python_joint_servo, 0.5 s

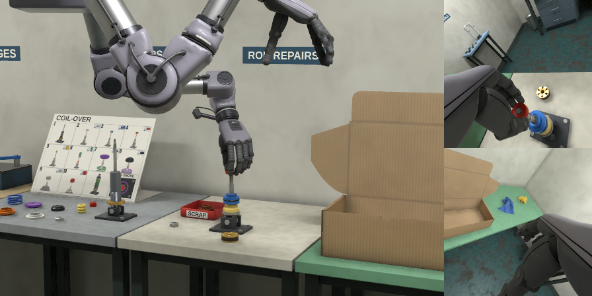R joints 23 16 126 -163 111 -170, 479 -199 1262, 0 0 -100, 100 0 0, 96, tips 15 -12 123, 26 105 124, 5 106 125, -16 106 122, -40 102 103. L joints 4 25 88 61 -83 -78, 412 334 952, -1 0 -100, -26 97 0, 24, tips 15 -29 124, 22 -67 125, 5 -69 125, -12 -63 122, -32 -64 110. Torso joints 768. Base. Camera 182 -1601 1286, 11 98 -14, 99 -11 0
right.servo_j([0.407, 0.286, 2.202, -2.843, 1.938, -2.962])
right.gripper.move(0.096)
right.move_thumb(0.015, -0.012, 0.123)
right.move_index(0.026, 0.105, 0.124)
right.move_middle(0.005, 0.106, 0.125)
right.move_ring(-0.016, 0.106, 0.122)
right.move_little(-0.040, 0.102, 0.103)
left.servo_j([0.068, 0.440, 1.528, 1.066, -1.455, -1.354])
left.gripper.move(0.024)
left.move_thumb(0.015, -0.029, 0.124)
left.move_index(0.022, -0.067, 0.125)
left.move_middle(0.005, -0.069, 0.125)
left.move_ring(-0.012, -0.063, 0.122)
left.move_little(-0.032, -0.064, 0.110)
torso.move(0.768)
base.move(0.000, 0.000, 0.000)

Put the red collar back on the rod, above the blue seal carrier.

left.servo_j([0.079, 0.422, 1.480, 1.052, -1.438, -1.389])
left.gripper.move(0.009)
left.move_thumb(0.017, -0.048, 0.117)
left.move_index(0.021, -0.055, 0.122)
left.move_middle(0.005, -0.060, 0.123)
left.move_ring(-0.013, -0.063, 0.122)
left.move_little(-0.031, -0.064, 0.110)
